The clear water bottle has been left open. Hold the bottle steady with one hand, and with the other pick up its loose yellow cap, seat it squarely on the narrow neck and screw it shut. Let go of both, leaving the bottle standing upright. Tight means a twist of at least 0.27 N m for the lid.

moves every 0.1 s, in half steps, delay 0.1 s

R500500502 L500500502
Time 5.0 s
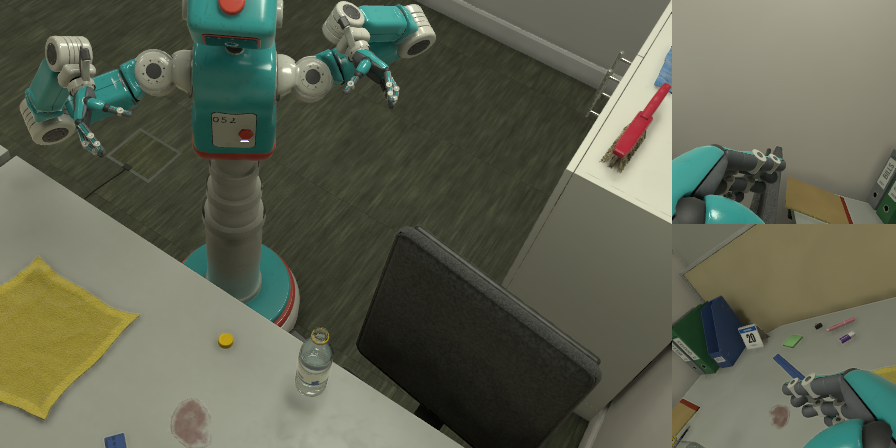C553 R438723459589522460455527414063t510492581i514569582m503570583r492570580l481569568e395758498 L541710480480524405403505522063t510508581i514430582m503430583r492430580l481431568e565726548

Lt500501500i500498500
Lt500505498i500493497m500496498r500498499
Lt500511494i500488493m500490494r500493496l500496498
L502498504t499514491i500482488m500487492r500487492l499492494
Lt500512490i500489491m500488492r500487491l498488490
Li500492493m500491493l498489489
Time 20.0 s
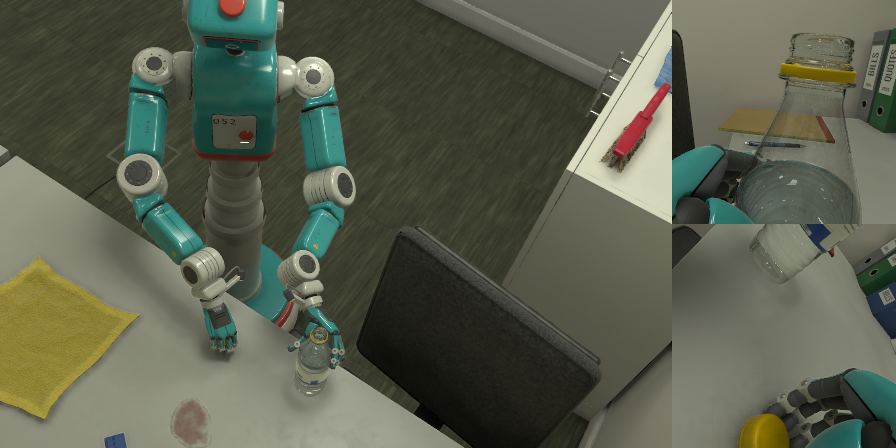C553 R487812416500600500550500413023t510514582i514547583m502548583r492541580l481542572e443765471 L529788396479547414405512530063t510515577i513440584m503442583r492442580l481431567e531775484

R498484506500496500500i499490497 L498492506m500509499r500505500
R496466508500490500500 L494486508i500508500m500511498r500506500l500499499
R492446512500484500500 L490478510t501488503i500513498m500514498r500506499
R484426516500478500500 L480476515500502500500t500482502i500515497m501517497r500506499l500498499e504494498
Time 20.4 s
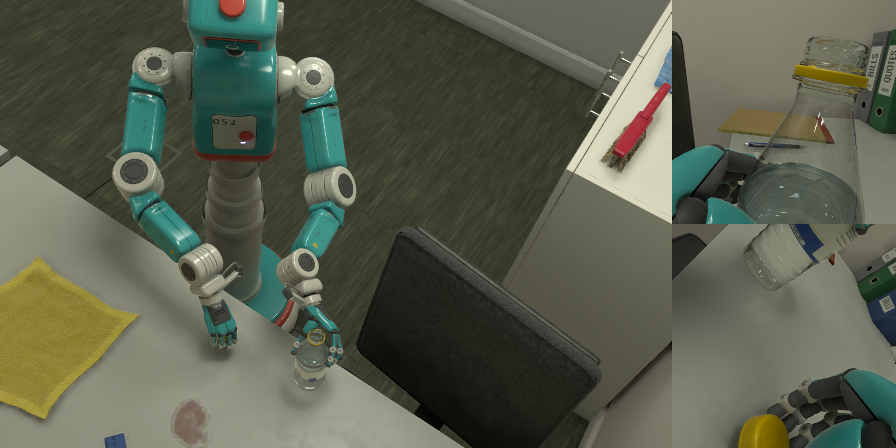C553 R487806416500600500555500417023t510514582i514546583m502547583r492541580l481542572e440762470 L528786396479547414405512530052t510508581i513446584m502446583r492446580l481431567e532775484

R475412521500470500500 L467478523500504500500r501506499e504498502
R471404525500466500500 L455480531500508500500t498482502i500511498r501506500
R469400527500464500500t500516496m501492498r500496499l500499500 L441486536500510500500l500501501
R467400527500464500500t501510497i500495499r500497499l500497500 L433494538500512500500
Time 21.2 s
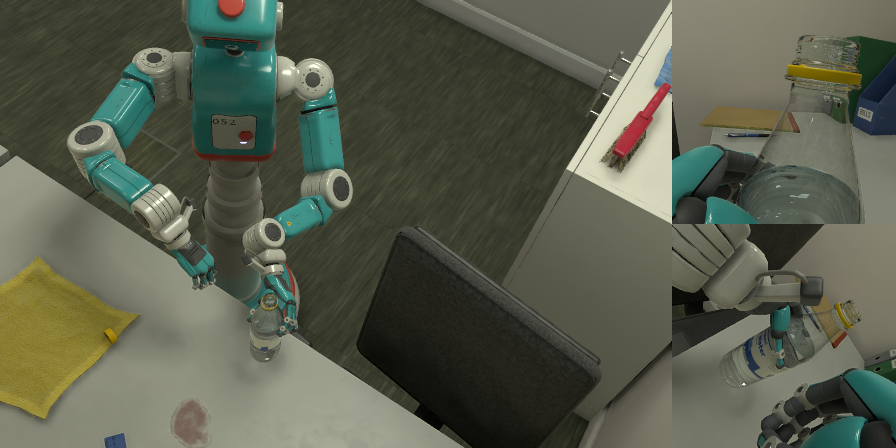C553 R475769425500600500587500451002t510526581i514538583m503539583r492536580l482536573e425746471 L505782409468547418410512542049t510507581i513448583m503448583r492448580l481432568e530781487

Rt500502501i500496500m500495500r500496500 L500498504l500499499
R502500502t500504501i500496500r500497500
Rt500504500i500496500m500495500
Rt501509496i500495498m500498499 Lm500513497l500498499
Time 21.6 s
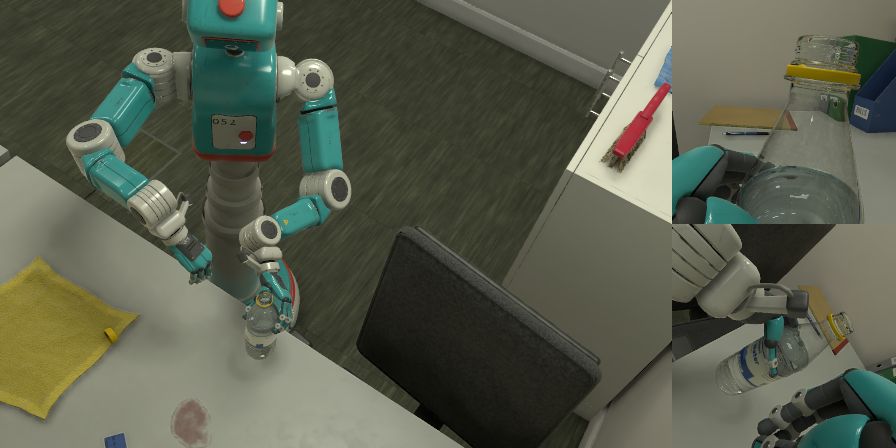C553 R475768424500600500587500451000t510527583i514535583m503534583r492533580l481534573e425746471 L505783409468547418410512542049t510507581i513448583m503448583r492448580l481431567e530781488

R498500504t501510496r500501501l500501500 L500496506
R492504502496502502500t500496500i500507501m499511502r499512503l498509501 L494496508500502500500
R480510499492504506500t500474502i500524502m499525503r499525503l498526500 L486498512500504500500
R464518497486508512500t500464500i501533500m500531501r499532500l500530496 L471498519500508500500
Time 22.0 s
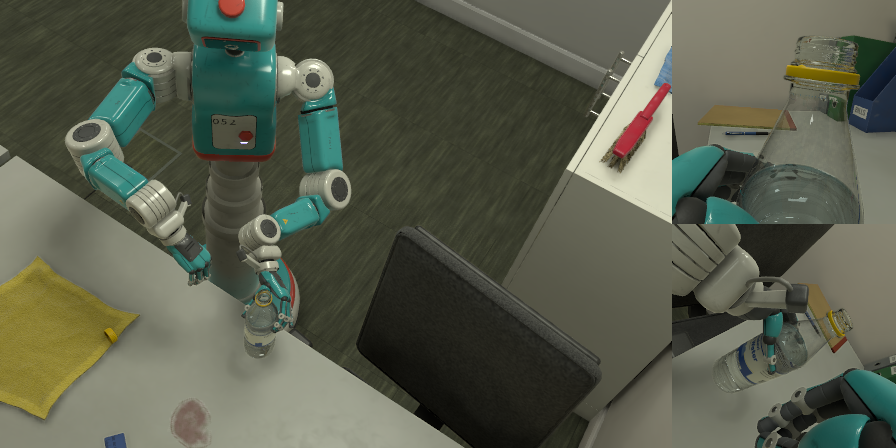C553 R473770424498600497586500450011t510523583i514543584m502544585r491544583l479544574e424746472 L504783410466547419411512544049t510507581i513448583m502448584r491448580l481429566e530782488

R452526493482512514500t500470499i500527498r501523498l501521496 L461496527500512500500
R440534488478514517500i499514497m501514497r501512497l501510496 L451496533500514500500i500509499r501505500
R432538486473516519500t500494498r501506498l502506497 L447498535500514500500
R430538486471516519500 L445498535500516500500
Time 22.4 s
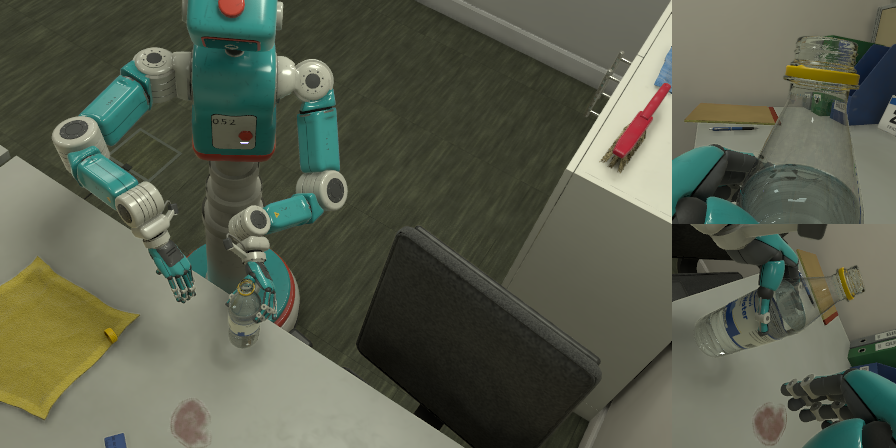C553 R461776421485597483581502441063t510494582i514569582m503569583r491568581l480567569e416749476 L494782415459547422415512552049t510507581i513448583m502448584r492448581l481429566e527784489

R432538486473516519500l501502499 L445498535500516500500
R434542486473518521500t500499500 L445498535500516500500e486504500
R436546486473518521500 L449498533500516500500e486502500
R444550489473516523500 L455500531500514502500e484504502
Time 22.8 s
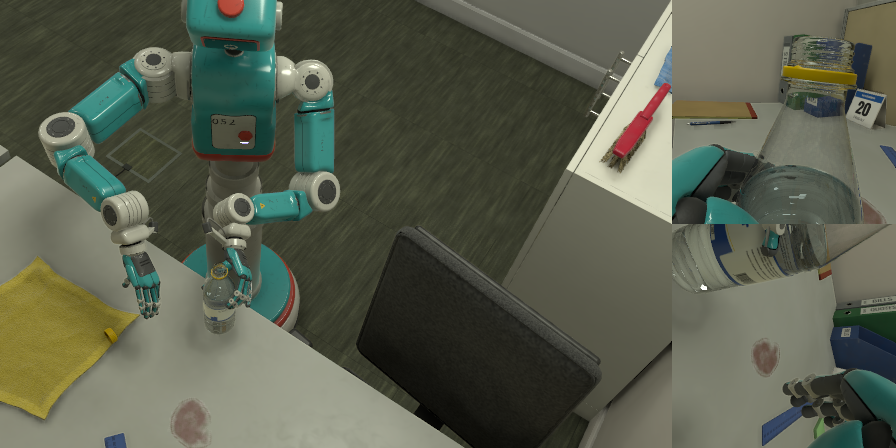C553 R446785417469589467573500431063t510492581i514570582m503570582r492570581l481569568e409753481 L482783422451547427422512561049t509507581i513447583m502448584r492448581l481429566e524786490

R452554491475516523500 L461506527500510502500e484504504
R462554493479514521500 L473512519500506500500
R470548495484512518500 L484516514500504500500
R482534498488508514500 L492518510
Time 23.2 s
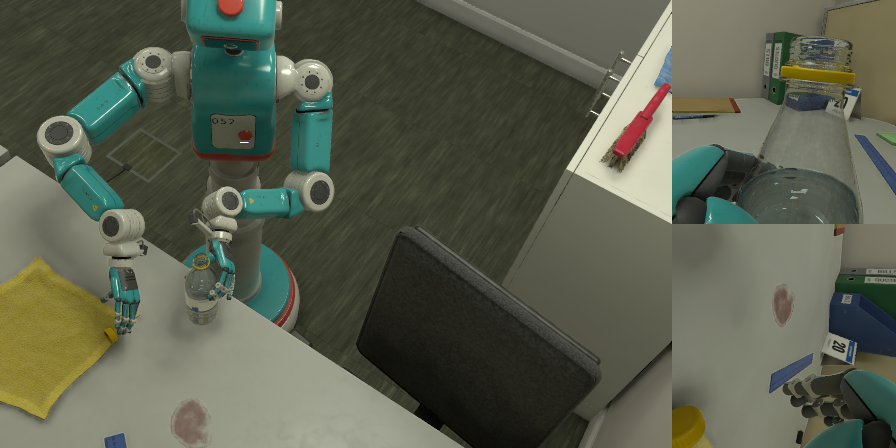C553 R437796414452578459565500424063t510492581i514570582m503570582r492570581l481569568e408759483 L475785426447547430425512565049t509507581i513447583m502448584r492448581l481429566e522787491

R490518502492506508500 L494516508
R498506502 L498510504
L500504504
R502500502
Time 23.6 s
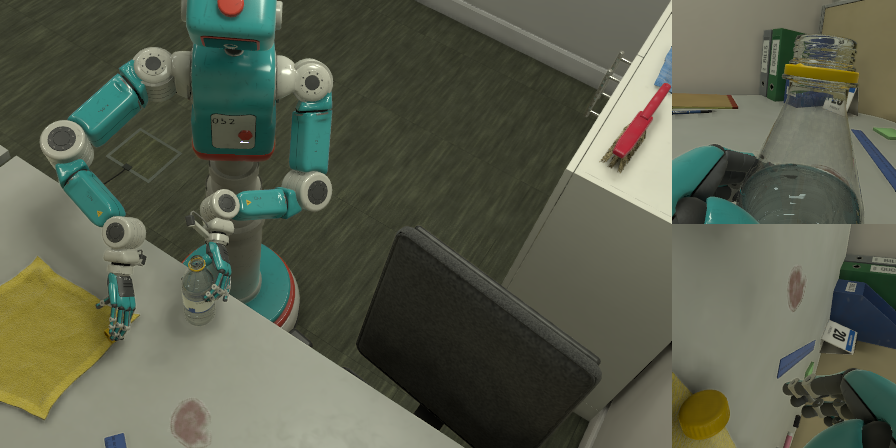C553 R435799414449574457563499423063t510492581i514570582m503570582r492570581l481569568e408760483 L474788427446547430425512565049t510507581i514447583m502448584r492448581l481429566e521788493

hold
L502502500500500500500t498482502m501512497
hold
hold
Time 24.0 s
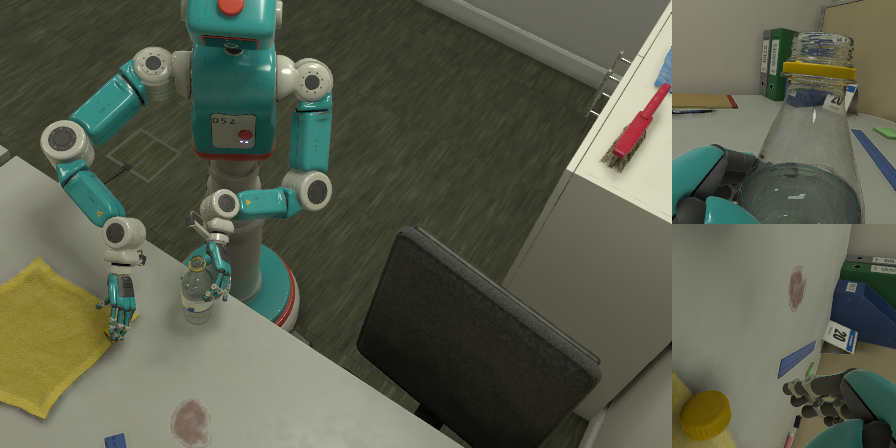C553 R435799414449575457563499423063t510492581i514570582m503570582r492570581l481569568e408760483 L474788427446547430426512566049t512507581i514447583m503448584r492449581l481429566e521788492

hold
hold
R504498500500500502500
hold
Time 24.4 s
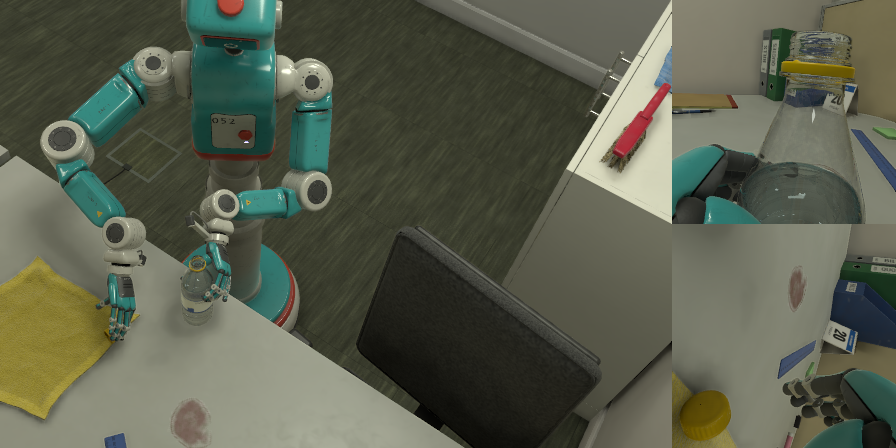C553 R435799414448574457563500423063t510492581i514570582m503570582r492570581l481569568e408760483 L474788427446547430425512566049t512507581i514447583m503448584r492449581l481429566e521788492

hold
hold
Lt496482502r500505499l499500500
hold
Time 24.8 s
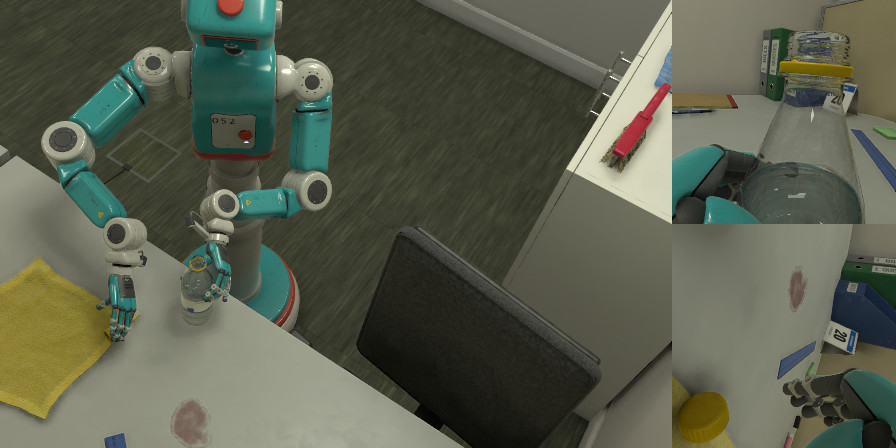C553 R435799414448574457563500423063t510492581i514570582m503570582r492570581l481569568e409760482 L474788427446547430425512566049t512507581i514447583m503448584r492449581l481429566e521788492

R502498502
hold
hold
hold
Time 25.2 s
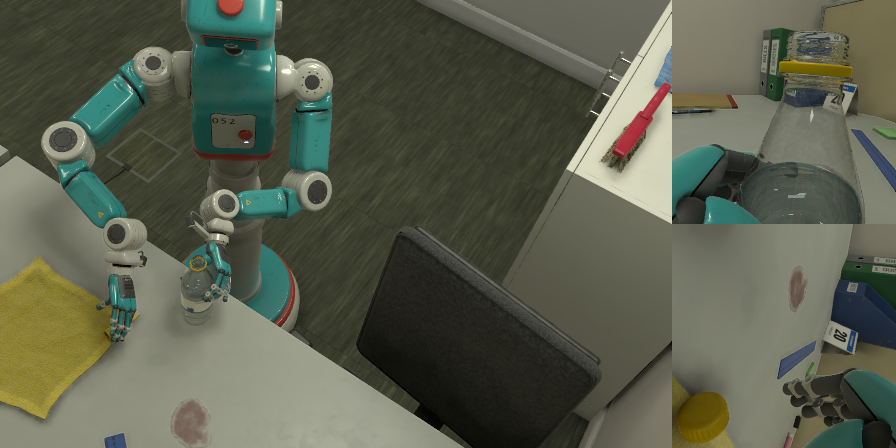C553 R435799413448574457563500423063t510492581i514570582m503570582r492570581l481569568e409760482 L474788427446547430425512566049t512507581i514447583m503448584r492449581l480429566e521788492

hold
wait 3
Ri499500500m500489499r500495501l500499500
Ri498500500m500469490r500475497l501487504
Ri497500500m501464477r501461483l504467499
